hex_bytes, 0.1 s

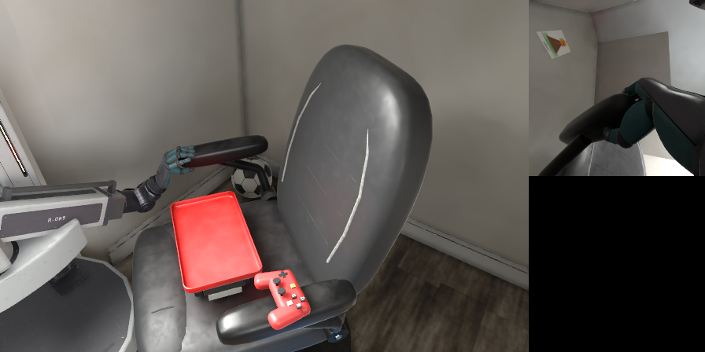R -237 696 976, 97 -12 20, -11 -99 -4, 47, tips 15 20 122, 21 83 123, 4 81 123, -13 79 120, -28 76 108. Camera 1345, -1 62 78, 100 1 0

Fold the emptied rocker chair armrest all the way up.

800800800800800800B1481A88D7AA7F37B27E780C7DC7E780B7EC7FF800800800
